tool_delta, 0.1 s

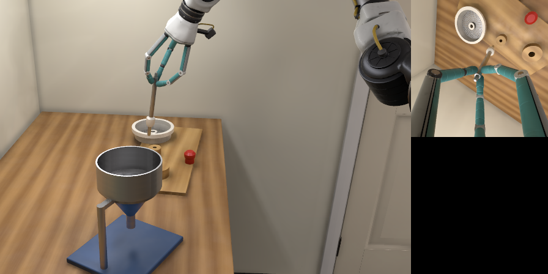R -112 383 1189, -41 88 25, -9 24 -97, 8, tips 0 -10 200, 9 5 199, -9 7 200. Base. Camera 617, 2 41 91, 100 -5 0

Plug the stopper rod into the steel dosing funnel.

R480531449495498489492t500507498i492496497m508494496 B500500500
